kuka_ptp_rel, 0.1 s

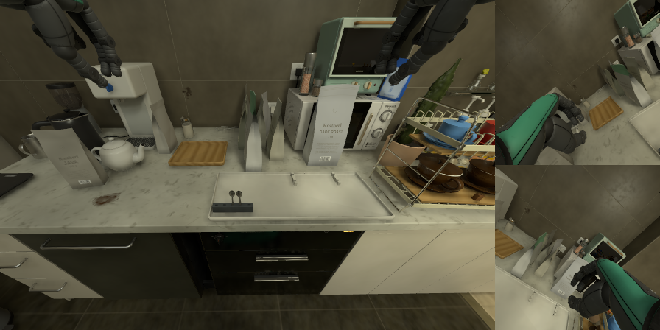R joints 134 70 -78 123 80 -87 52, 437 -228 443, 37 0 -93, 93 0 37, 17, tips 15 31 124, 24 63 126, 6 63 126, -10 40 66, -22 39 60. L joints 108 66 -50 124 73 -96 50, 440 233 437, 37 0 -93, -93 0 -37, 17, tips 15 -31 124, 24 -63 125, 6 -63 125, -10 -40 66, -22 -39 60. Torso joints 263. Base. Head 0 30. Camera 137 2 473, 81 0 -58, 0 -100 0

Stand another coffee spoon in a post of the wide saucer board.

R: PTP_REL {A1 -0.03, A2 0.16, A3 0.01, A4 0.02, A5 0.03, A6 0.07, A7 -0.10}
R: GRIP(17.1)
L: PTP_REL {A1 0.07, A2 -0.18, A3 -0.04, A4 -0.01, A5 -0.07, A6 -0.12, A7 0.09}
L: GRIP(16.8)
SET_base({forward -0.1, left 7.3, turn_left 0.06})
